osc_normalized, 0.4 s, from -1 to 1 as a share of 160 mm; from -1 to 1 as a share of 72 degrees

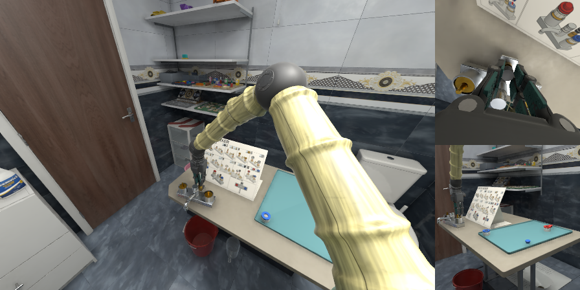R 770 102 87, 1 1 -100, -36 -93 -1, 21. Base. Camera 140 0 702, 86 0 -51, 0 -100 0

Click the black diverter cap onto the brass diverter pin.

[-0.005, 0.000, -0.002, 0.000, 0.000, 0.000, -0.08, 0.000, 0.000, 0.000]
